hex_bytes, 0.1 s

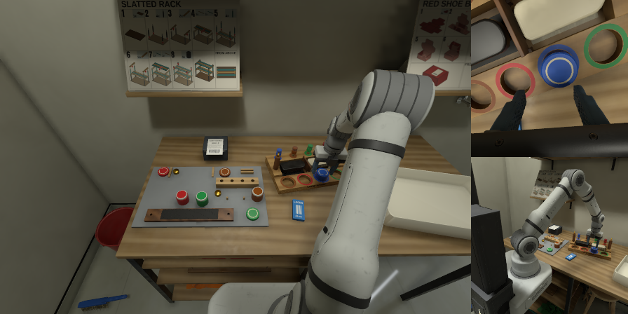R 365 638 577, 0 100 1, 100 0 -10, 62. Base. Head 0 44. Camera 733, 0 69 72, 100 0 0

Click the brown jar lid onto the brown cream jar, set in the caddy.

78D6FA8017FC7F97EE6A8800800800800800
